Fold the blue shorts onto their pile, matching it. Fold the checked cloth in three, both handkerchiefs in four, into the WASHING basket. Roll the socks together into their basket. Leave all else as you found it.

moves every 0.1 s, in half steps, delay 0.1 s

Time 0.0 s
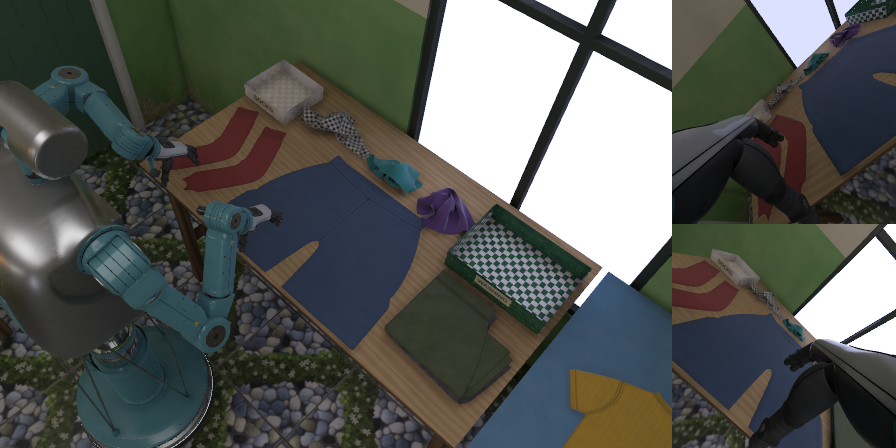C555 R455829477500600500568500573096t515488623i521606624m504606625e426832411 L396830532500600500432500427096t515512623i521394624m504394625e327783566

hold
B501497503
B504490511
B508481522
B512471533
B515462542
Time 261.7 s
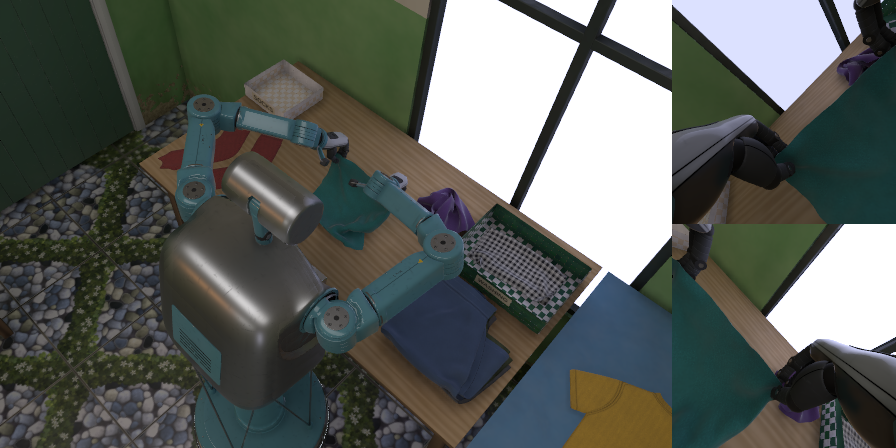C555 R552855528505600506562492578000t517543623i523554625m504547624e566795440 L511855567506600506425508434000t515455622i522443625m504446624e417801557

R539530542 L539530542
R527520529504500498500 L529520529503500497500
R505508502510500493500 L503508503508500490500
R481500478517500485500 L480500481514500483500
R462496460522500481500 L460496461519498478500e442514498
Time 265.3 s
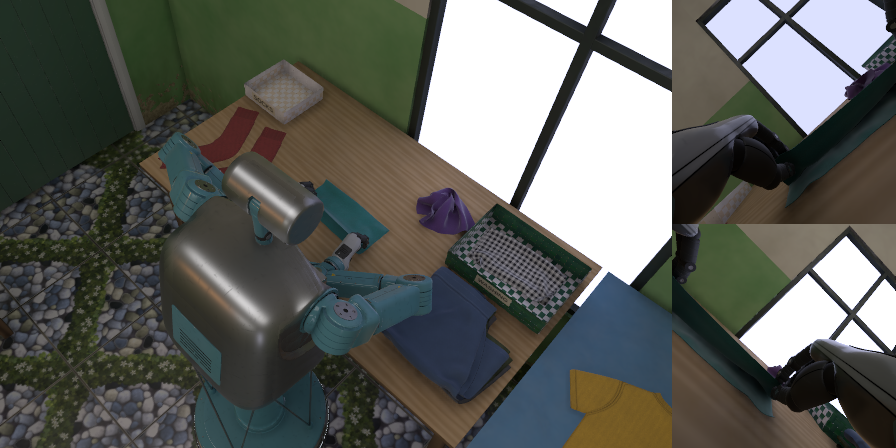C555 R526877501549571551548429552000t517543623i523554625m504547624e555838437 L488877546553571546446570454000t515456622i521444625m504446623e394827547

R500500500500498500500t500511495i498492497m500499499e503510488 Lt502488495i500510496m500502499
Rt499501499i498499499m500506500e505512482 Lt502492497i500508497m500501500
R500500500499498503500t498495501i499502501m500509502e504510485 Lt501502500i499502499m500497501
R499500498499496503500t498491502i499506501m500513502e506508484 Lt500509502i499497501m500495502
R499500498498496501500i500504501m500510502e505508482 L499500498t500510502m500495501
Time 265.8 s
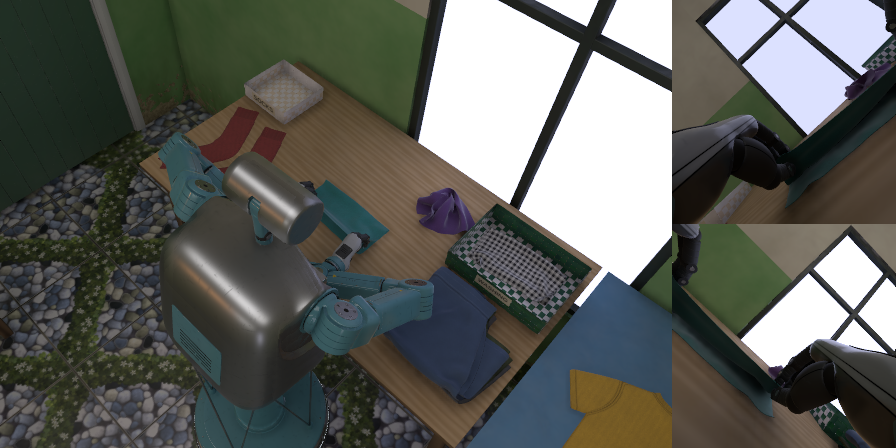C555 R526877501547572551548430553000t516541623i521556625m504553624e556840435 L488877546553571546446570454000t515457623i521444625m504445624e394827547

R500498500498496501500t499492500i500506500m500508500e504508485 L499500498t500512502i500493501m500494501
Rt500498500i500501500m500501500e504508485 Lt500505501i500497500m500497500
R499500498499496503500t500495500i500505500m500504500 L497500499t500505500i500495499m500495500
R498500496499496503500t500498500i500502500m500501500e505508482 Lt500501500i500499500m500498500
R498500496495490504500t500496500i500504500m500503500e511510471 L496500495498502501500t500503500i500497500m500497500
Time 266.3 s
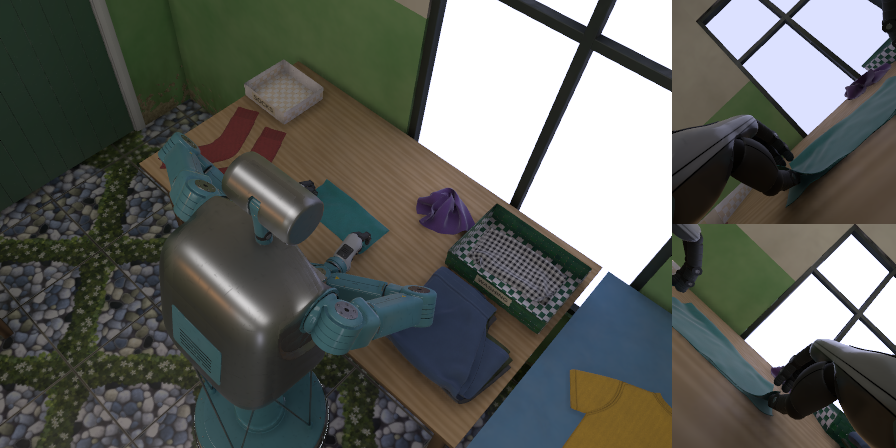C555 R526877500544573552547432556017t515531625i521563626m504563625e557842430 L488877546553571546446570454018t515469624i521437625m504437625e394827547

R498500492492486506500t500498500i500501500e518504463 L491500491496506502500
R498500486490482507500i500502500m500502500e523492465 L485500487497506503500
R494500483490480507500t500499500 L479502483497506503500i500499500m500499500
R493500481490482507500 L477502478497506503500
R493500481490484507500 L477500478
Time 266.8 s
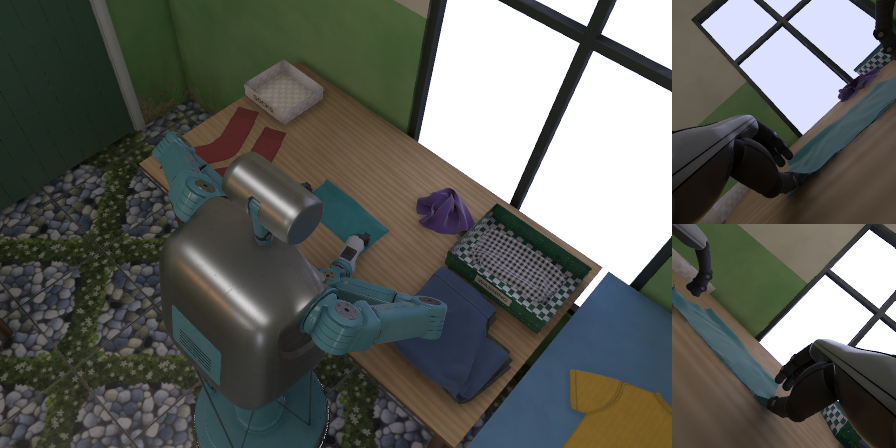C555 R525877497532580551542440568021t515529624i521565626m504565625e563840421 L484877542554574542442568455021t515471625i521435625m504435625e389825546

R495500485492488506500 L480500481498504501500
R497500488495490504500 L484502485
R498500492 L492502493499502503500
hold
L500500500500500500500
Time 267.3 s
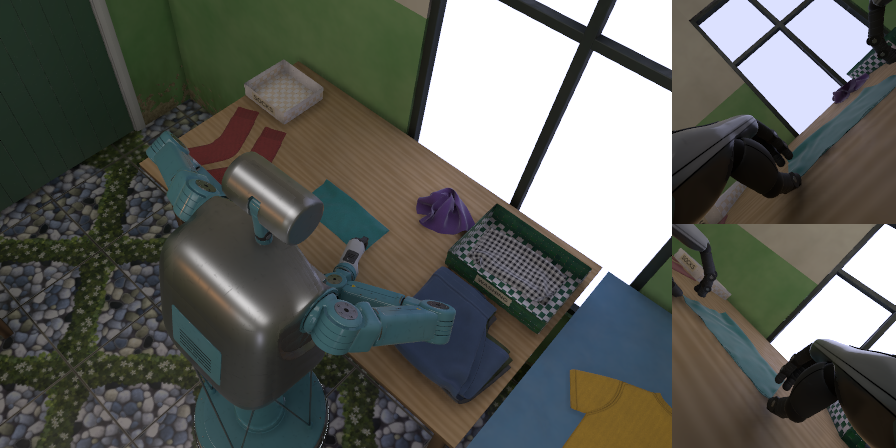C555 R524877494526583550538444574021t515529624i521565626m504565625e566838418 L481877538553575540440567456021t515471625i521435625m504435625e387824545

hold
L500500500
R500498500498500501500t500499500i500501500m500501500 L500498500
R501494502496496500500 L499492503499502503500
R503486501494490501500t500498500i500502500m500502500 L494486505497506503500
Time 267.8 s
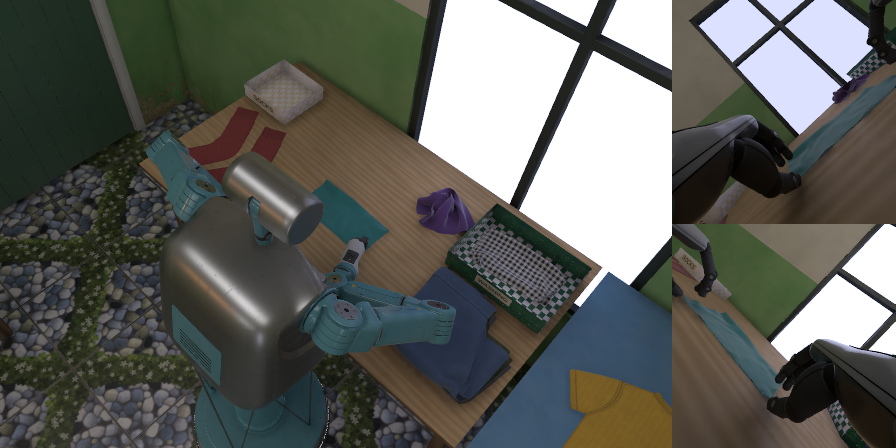C555 R524877494525583549538445574022t515528624i521566626m504565625e566838418 L480877538553575540440567456021t515471625i521435625m504435625e387824545

R505476497493484503500t501498500i500502500m500502500 L490480507496508506500
R505470497491480504500t501498500m500502500e532448483 L488474508495510509500
R506466499488476503500t500497500i500503500m500503500 L490470511494512511500
R505468502486476504500t500498500i500502500m500502500 L489468514492514512500
R505472502486476504500t500496500i500503500m500504500 L486470513492514510500
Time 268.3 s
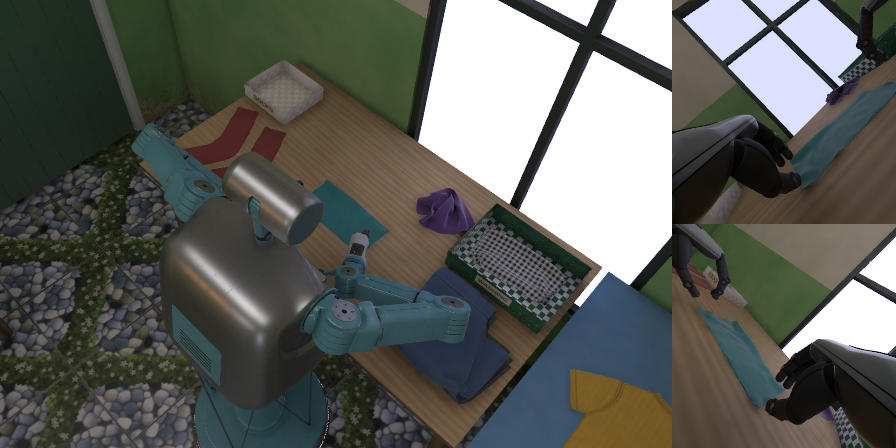C555 R525869494514588544524453585029t515525624i521569626m504569625e574824413 L478870541550581530430558459021t515471625i521435625m504435625e377812543

R503476503488474503500t500498500m500502500 L486474513492514510500t500501500i500499500m500499500
R504484505488474503500t500497500i500503500m500503500 L489478514495514509500
R503490507489474501500 L490478516497516508500t500502500i500498500m500498500
R502494510488474499500t500497500i500502500m500502500e510450498 L488480517499518507500
R500494513490474498500e507448506 L489480518499518507500t500502500i500498500m500498500
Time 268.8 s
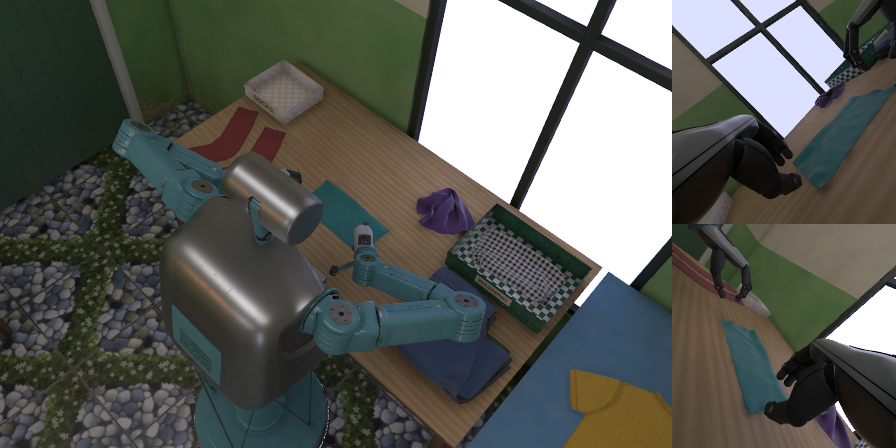C555 R525866495503593537503463593036t515522624i521572626m504573625e578811409 L474864544547586520420551468025t515473625i521433625m504433625e368803537

R499494518490474498500t500497500i500502500m500502500 L490482520498518505500t500502500
R497496521490472498500 L490482522498518505500t500502500i500498500m500498500
R494496525489472496500t500498500i500502500m500502500 L490484522499518507500t500502500
R495496527489474496500t500498500i500502500m500502500 L494484520499516507500t500502500i500498500m500498500
R496496524490480498500 L496486520500514504500
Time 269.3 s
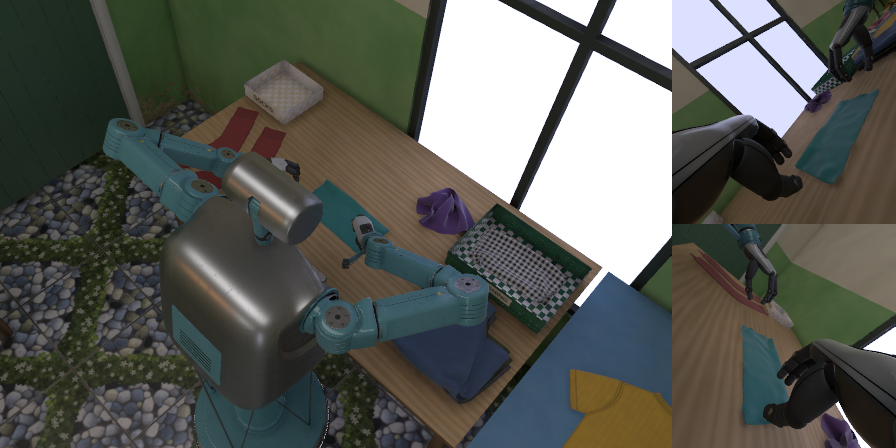C555 R524865501498596528478472594042t515519624i521575626m504575625e578798415 L471860549544589512413545481030t515475625i521431625m504431625e364798533

R497498521493484499500 L497490517499512503500
R496498520496486500500 L497492512499508503500
R496498520496488500500t500498500i500501500m500501500 L497492512499508503500t500502500i500499500m500499500
R494498520495488498500 L497492517499508503500
R495498522495486498500m500501500 L499492516499510503500
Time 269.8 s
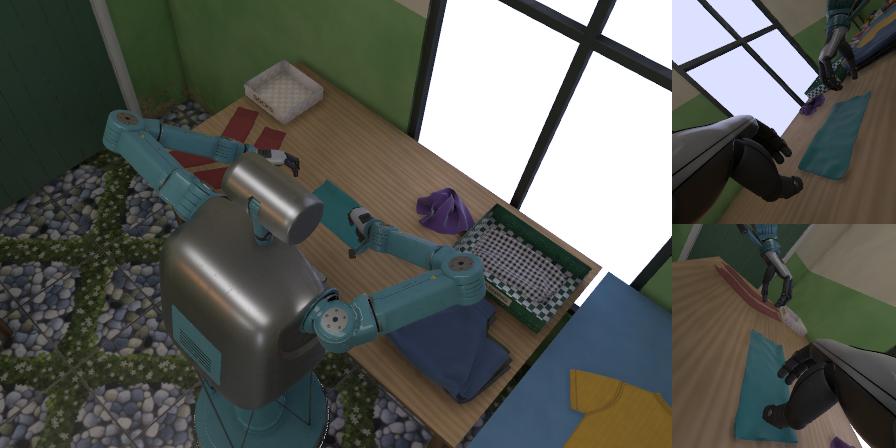C555 R522864506496597522466478591045t515517624i521576626m504577626e574789423 L470857553542590507410543489033t515477624i521430625m504429625e366791535

R496498524495486498500 L500492515500510504500
R493500528493484499500i500502500m500501500 L501492517500510504500i500499500m500499500e532454516
R488500536492478497500m500501500 L499490522500514504500
R486498546490476498500t501498500i500502500m500502500 L500490529500518504500t500502500i500498500m500498500
R488496554490474498500 L499492531498518505500
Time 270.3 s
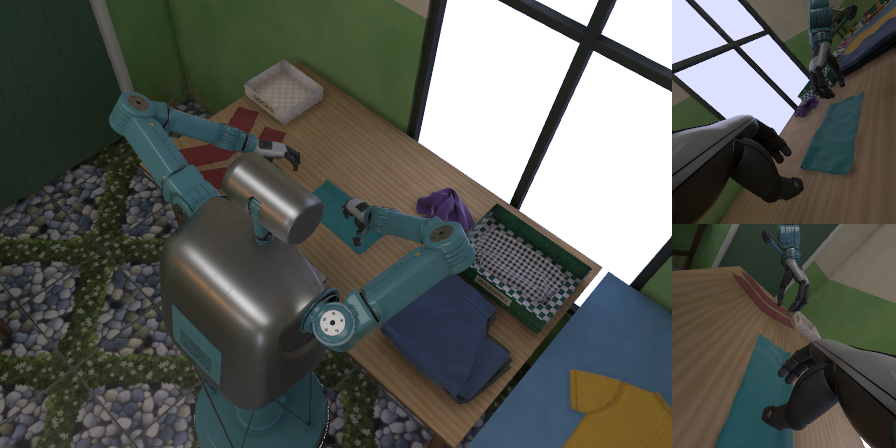C555 R520864514494599514450485585047t515516624i521578626m504578626e562774439 L470855558539592502408539500035t515478624i521428625m504428625e376778540

R488496556492474497500i500502500m500502500e399454582 L499494531498518505500t500502500i500498500m500498500
R485496553492476497500e420488565 L501494530499516507500
R485500544492480497500t500499500e449512548 L504496527501514506500t501502500
R488502536494484496500e471522533 L503498521500512504500i500499500
R492502526495488498500e483520521 L500500515499508503500
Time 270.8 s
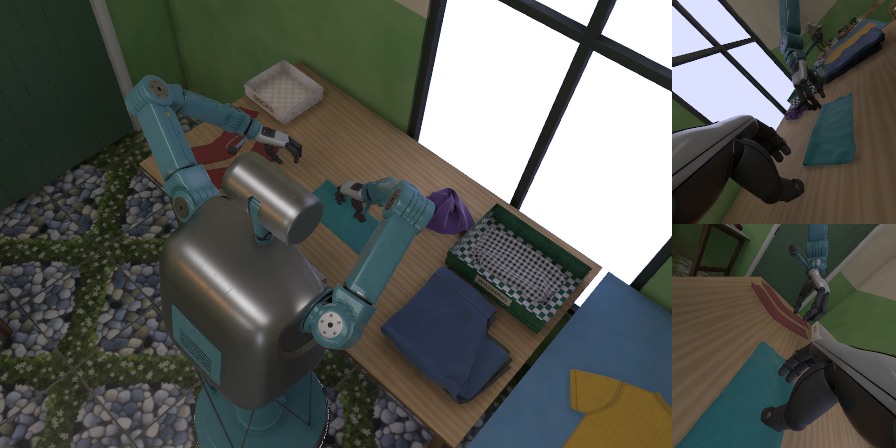C555 R517864527495600506433492574051t515514624i521580626m504580626e543771455 L470854565534594496407534513039t515480624i521426626m504426625e387771544

hold
hold
hold
hold
R497508503
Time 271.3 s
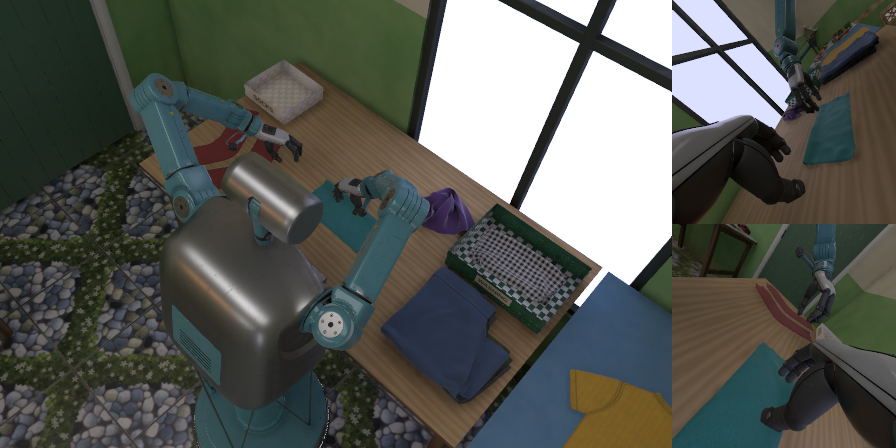C555 R516864528495600505431493572051t515514624i521580626m504580626e542772456 L470854566533594495407534514040t515481624i521426626m504426625e389771544

R496518506499500498500
R495528509e501528511
R493532510499500498500e505534511
R494536511497500497500e502536510
R493534510e499534512
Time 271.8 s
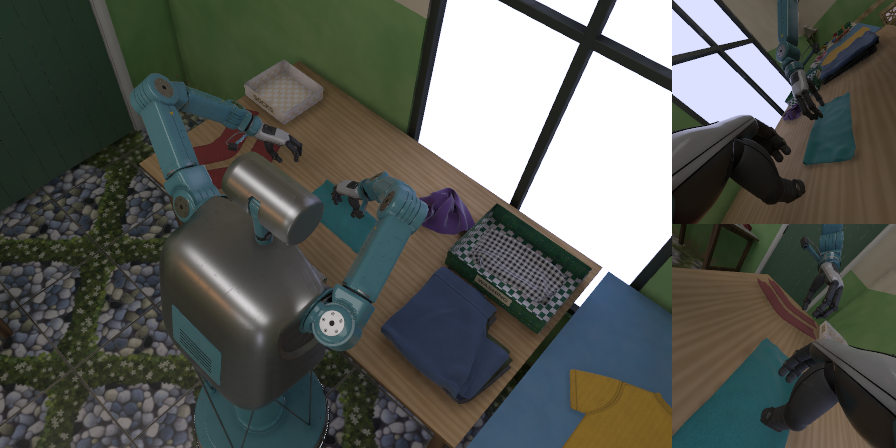C555 R515871530497600503431496572051t515514624i521580626m504580626e542779459 L471854566533594495407534514040t515481624i521426626m504426625e389770544

R494530507498500496500e495528513
R496526506e496524511
R497524503499500498500e502522504
R500520500
R502518499
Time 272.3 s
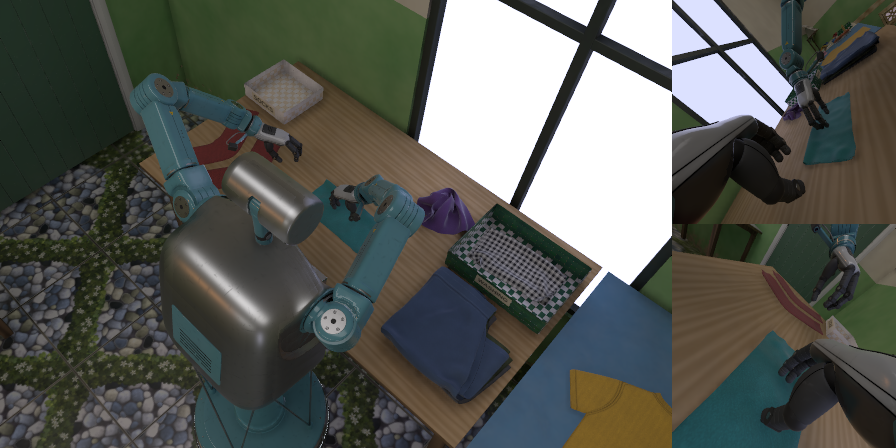C555 R514877532499600502431498572051t515514624i521580626m504580626e541784461 L470854566533594495407534514040t515481624i521426626m504426625e389770544

R500516500
R500512500
R500508500e508512498
R500506500e508512498
R500504500e507508497
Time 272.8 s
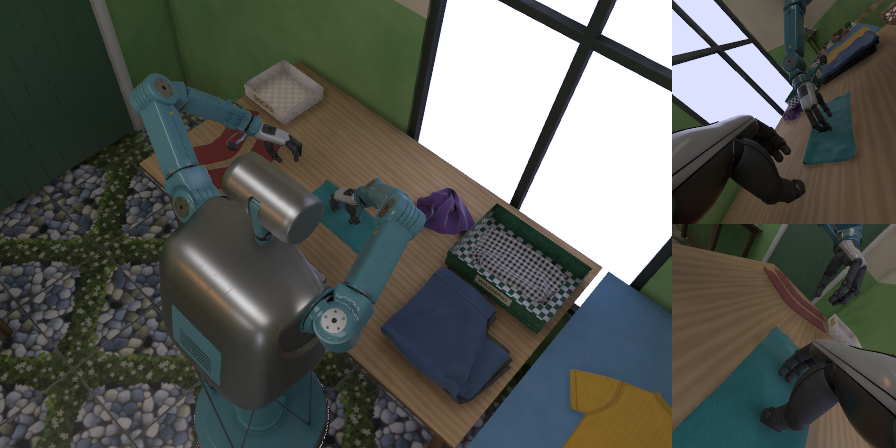C555 R514880532499600502431498572051t515514624i521580626m504580626e543788461 L470854566533594495407534514040t515481624i521426626m504426625e389771544

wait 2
Rt500499500
hold
Rt499500500i500499500m500499500
Rt500505500i500497500m500498500
Rt500510499i500494499m500496499
Rt500513499i499492499m500496499
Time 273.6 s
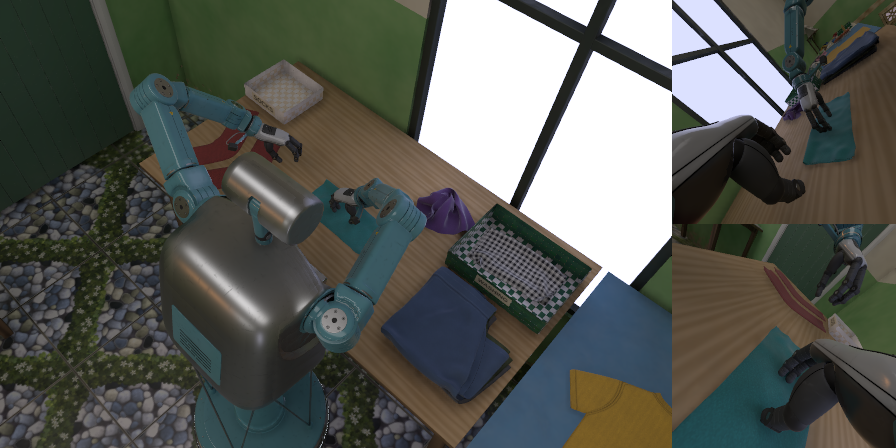C555 R514881532499600502431498572049t515515624i521578626m504579626e543789461 L470854566533594495407534514040t515481624i521426626m504426625e389771544

Rt500501500i500499500m500499500
hold
Rt500496501i500501501m500499501
Rm500498500
Rt500501500i500497499m500499499
